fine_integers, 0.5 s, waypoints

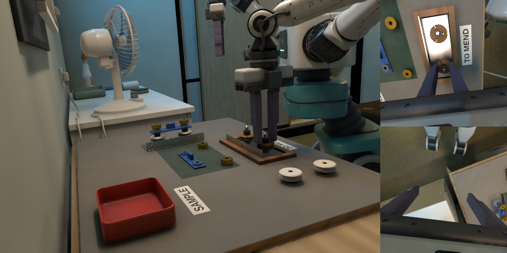R 372 8 253, 0 0 -100, 0 100 0, 128. L 246 464 56, 1 0 -100, -86 -50 0, 30. Base. Camera 295 1189 273, 17 -95 -24, -98 -16 -8
37243,775,25340,-9,31406,16,12800,24637,46354,5585,-27252,15629,-93,2974,0,0,0

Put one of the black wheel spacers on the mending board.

37233,798,25331,-10,31408,16,12800,24629,46340,6134,-27245,15635,-66,0,-10,3,1
